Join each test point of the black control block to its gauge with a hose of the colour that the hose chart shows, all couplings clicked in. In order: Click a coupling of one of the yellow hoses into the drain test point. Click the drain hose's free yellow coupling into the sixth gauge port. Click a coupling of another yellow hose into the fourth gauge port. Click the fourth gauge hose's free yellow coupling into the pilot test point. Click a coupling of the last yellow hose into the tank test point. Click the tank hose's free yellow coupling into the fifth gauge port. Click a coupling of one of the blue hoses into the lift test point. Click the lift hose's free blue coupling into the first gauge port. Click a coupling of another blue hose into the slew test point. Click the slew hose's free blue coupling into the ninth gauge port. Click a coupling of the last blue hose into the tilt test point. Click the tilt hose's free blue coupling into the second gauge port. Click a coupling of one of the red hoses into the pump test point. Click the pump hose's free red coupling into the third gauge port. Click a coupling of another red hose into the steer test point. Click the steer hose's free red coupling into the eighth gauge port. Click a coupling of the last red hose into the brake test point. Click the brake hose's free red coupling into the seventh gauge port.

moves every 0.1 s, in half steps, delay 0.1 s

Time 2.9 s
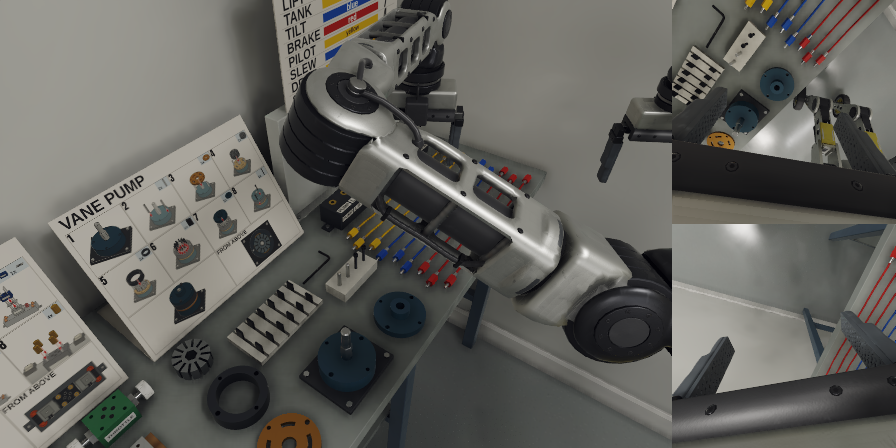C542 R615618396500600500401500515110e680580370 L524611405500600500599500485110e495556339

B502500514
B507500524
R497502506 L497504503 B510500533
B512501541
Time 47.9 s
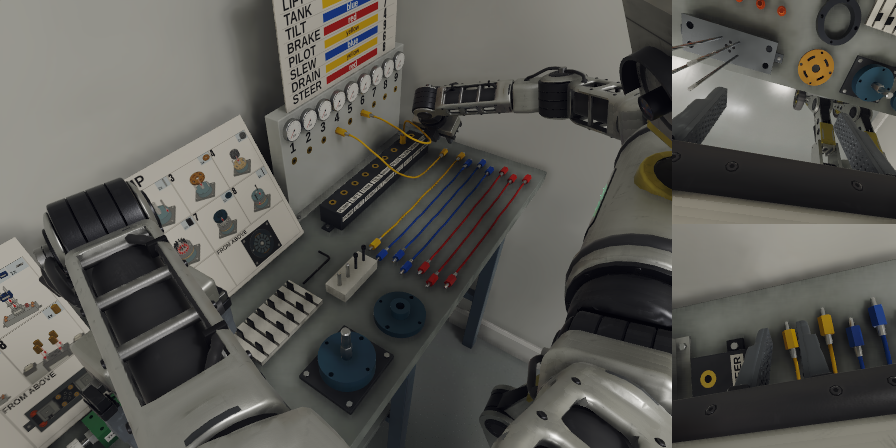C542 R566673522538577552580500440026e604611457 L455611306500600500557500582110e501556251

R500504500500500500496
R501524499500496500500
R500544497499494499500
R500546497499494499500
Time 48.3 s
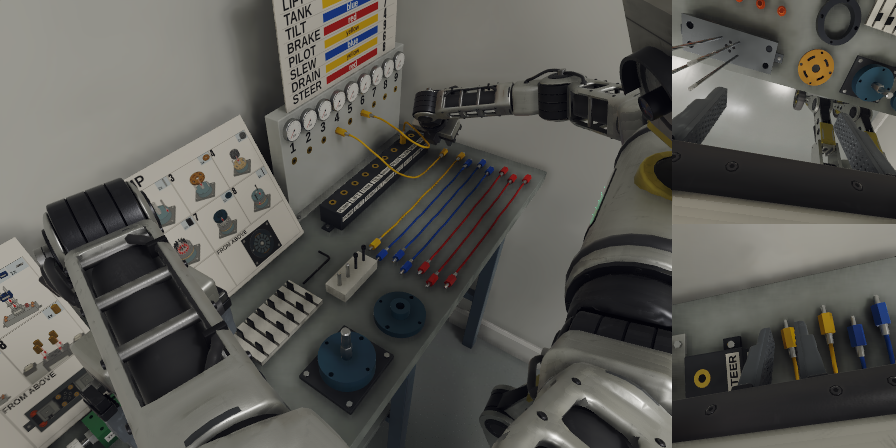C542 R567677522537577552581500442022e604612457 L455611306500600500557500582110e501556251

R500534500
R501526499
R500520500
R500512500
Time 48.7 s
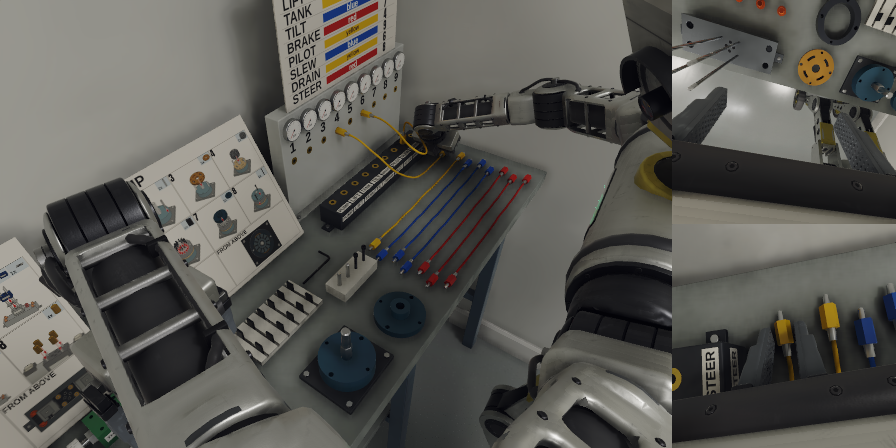C542 R566684522537577553582500443022e603615456 L455611306500600500557500582110e501556251

hold
hold
R500500500
R500500500500500500478
hold
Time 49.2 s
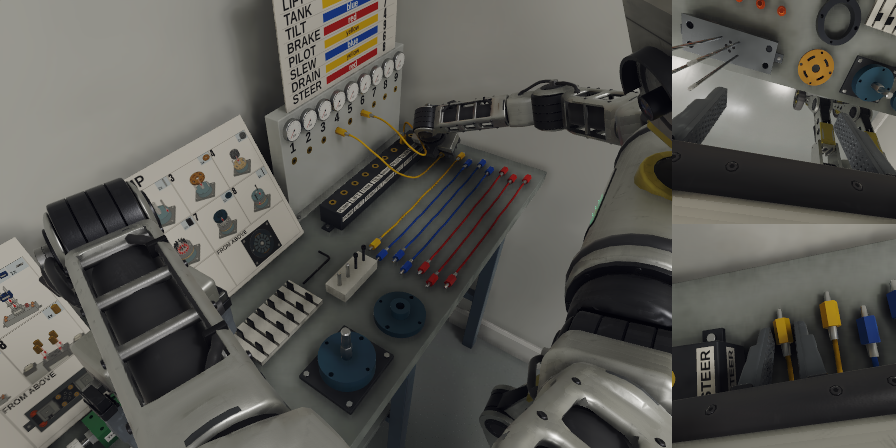C542 R567685522536577553582500443022e602616455 L455611306500600500557500582110e501556251

hold
hold
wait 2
R504476493
R510454479
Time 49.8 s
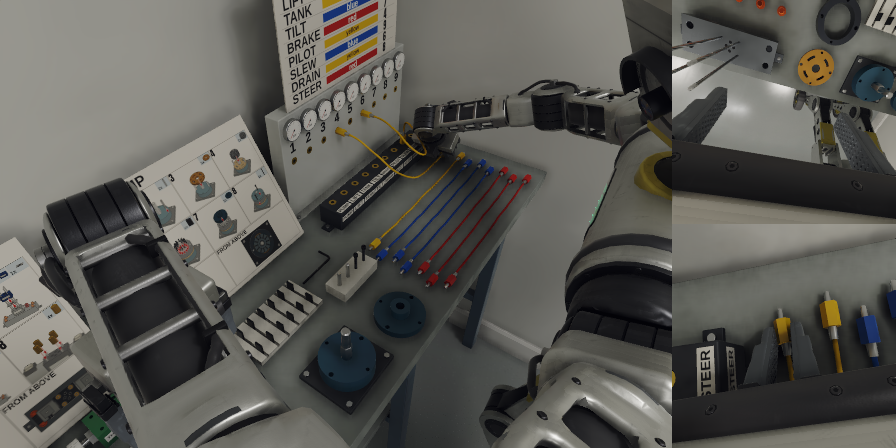C542 R567685521537577553583500444015e602616455 L455611306500600500557500582110e501556251

R525450452500502503500
R538460425500502503500e581470512
R545464409499502504500e583468507
R545464404499504507500e581468501
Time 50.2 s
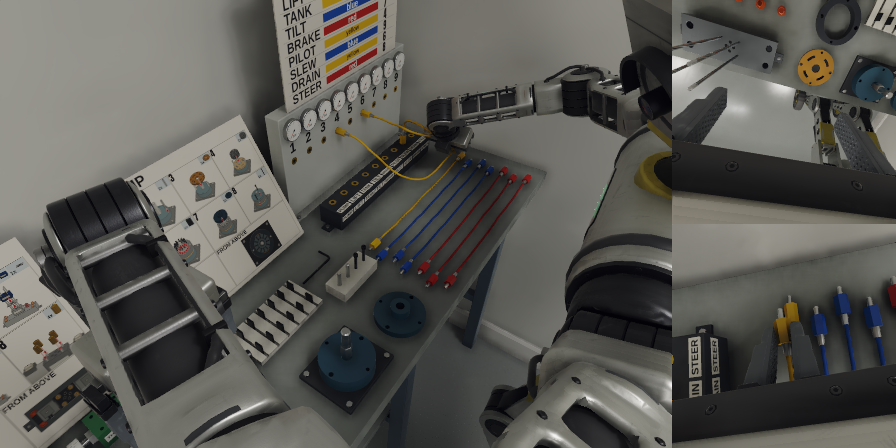C542 R572675509535577553582502443015e616610458 L455611306500600500557500582110e501556251

R528468412493512521500
R504474425489522537500
R483480446485530547500
R470486465483532548500
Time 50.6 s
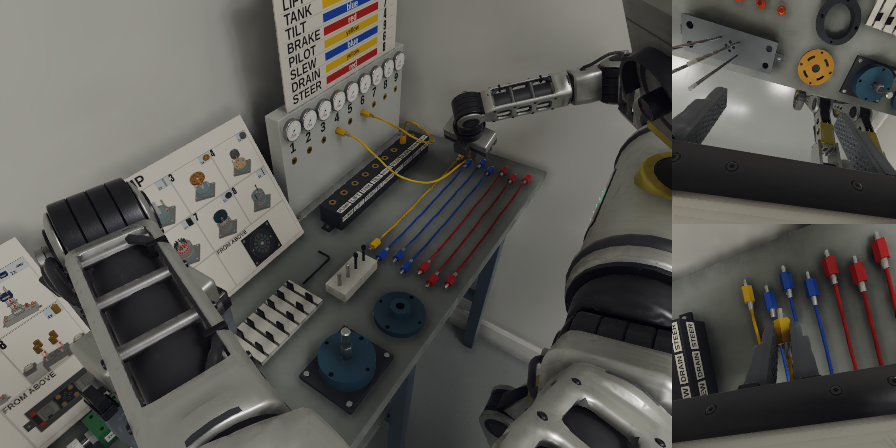C542 R576668491524586546574515434013e631604458 L455611306500600500557500582110e501556251

R463492480480532548500
R459494487479532547500
R456494493480532545500
R455494497480534545500
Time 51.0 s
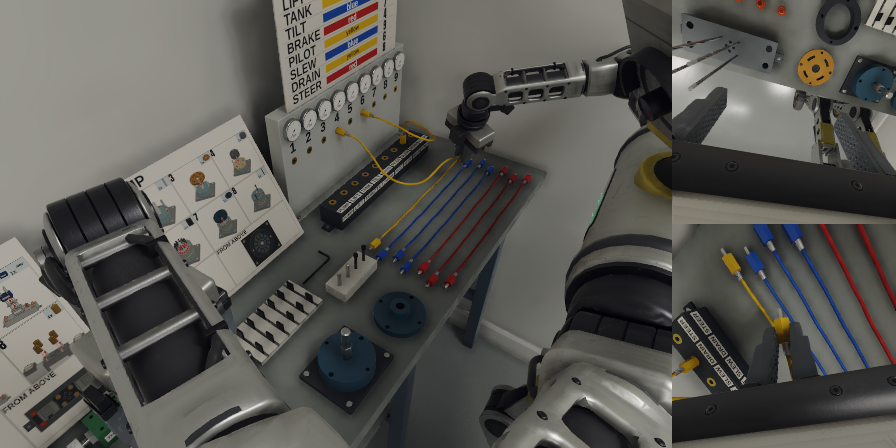C542 R568666487501596529548526416013e637601457 L455611306500600500557500582110e501556251

R451496504480534545500
R448496513480534545500
R445496521480534545500
R444496529482534544500
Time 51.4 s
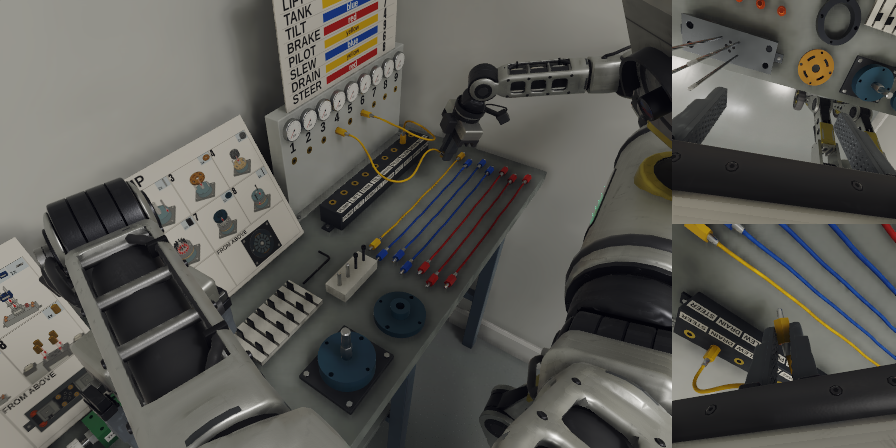C542 R557665489474595518515523404013e639601456 L455611306500600500557500582110e501556251

R438498534482532544500
R434500536480530545500
R429498534485526544500
R428500530489520540500e467522504
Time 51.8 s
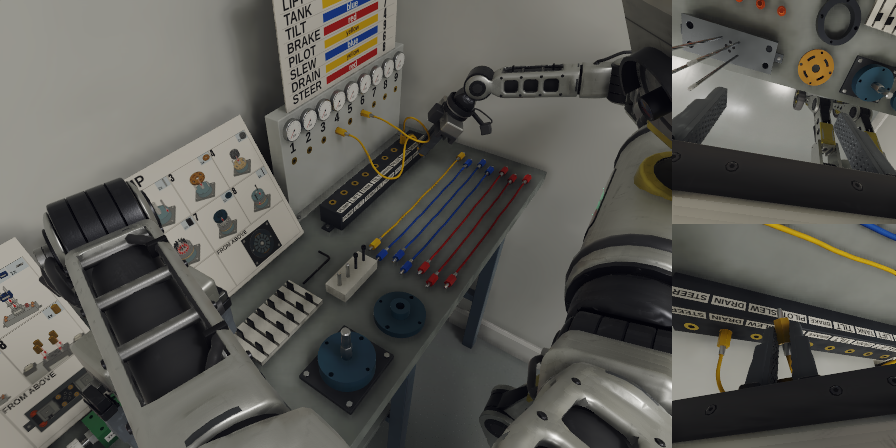C542 R544665496448584514486508401013e636604456 L455611306500600500557500582110e501556251

R431502524493512533500
R438502520499504527500
R443502514503502523500
R449502512506500520500
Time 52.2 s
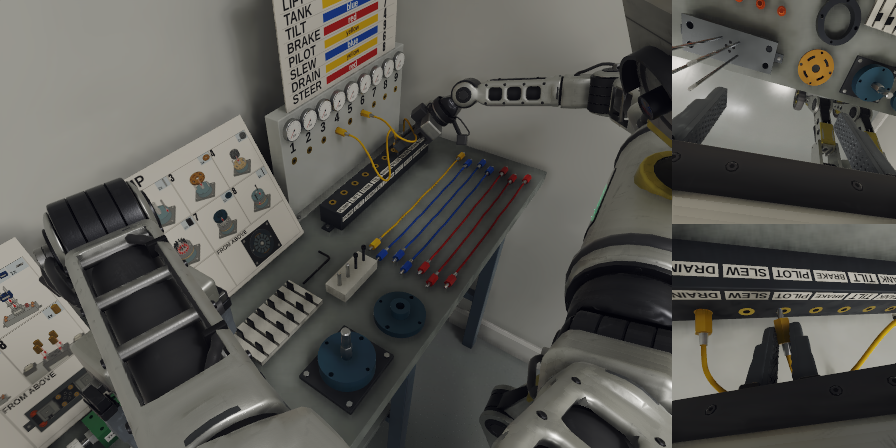C542 R529665502430570516478500402013e629610457 L455611306500600500557500582110e501556251

R465500507504500513500
hold
hold
hold
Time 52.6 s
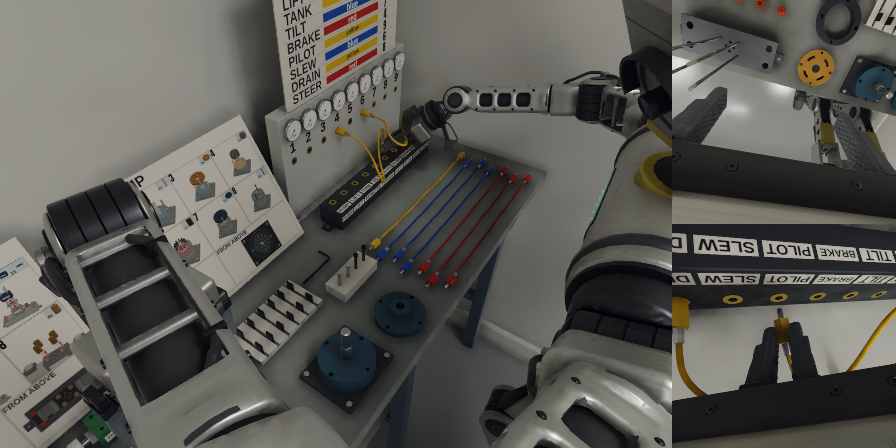C542 R523665503425564518477501403013e624614456 L455611306500600500557500582110e501556251

hold
R500508497497500506500
R501516496499500510500
R503520497499500507500
R503520500
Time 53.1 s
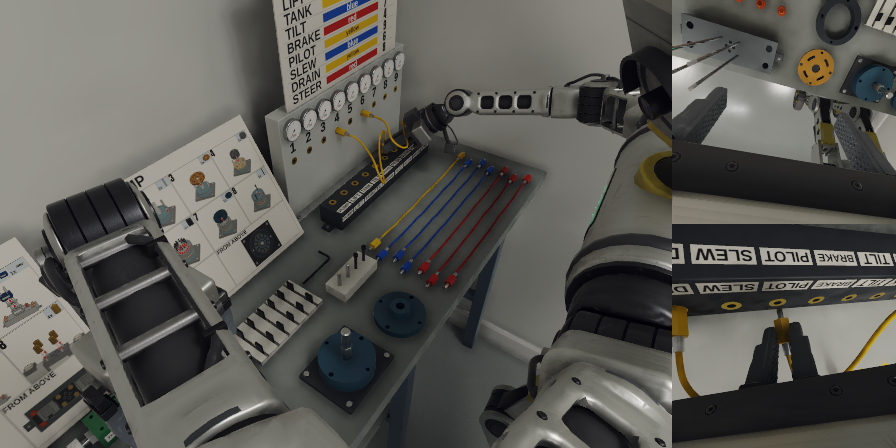C542 R523667502423562517477499403013e625616456 L455611306500600500557500582110e501556251

R503520500499500499500
R503528497499500496500
R507540496497498492500
R508550494496498490500
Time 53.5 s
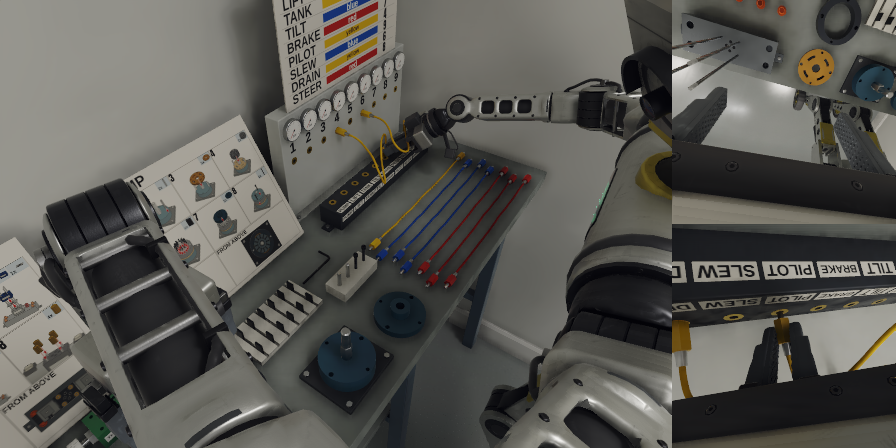C542 R523669502422560517477498403013e624618455 L455611306500600500557500582110e501556251

R510560493496498487500
R511566491496498484500
R511564491493498484500
R513556493
